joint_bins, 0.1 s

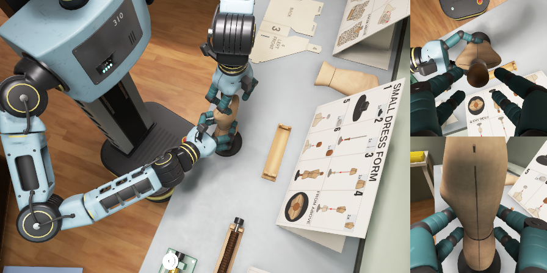R joints 42 47 -68 114 -75 26 -143, 418 45 152, 14 94 -30, 99 -15 0, 37, tips 18 -28 131, 19 25 131, -19 28 131, -19 -28 131. L joints 132 21 -114 96 -52 81 141, 434 48 304, 1 0 -100, 23 97 0, 39, tips 19 28 131, 19 -28 131, -19 -27 131, -19 27 131. Torso joints 656. Base. Camera 625 -276 961, -26 29 -92, 82 57 -6

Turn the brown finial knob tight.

128 128 128 128 128 128 128 49 128 128 128 128 128 128 128 128 128 128 128 128 128 128 127 128 128 127 133 90 128 128 128 128 128 128 128 128 128 128 128 128 128 128 128 128
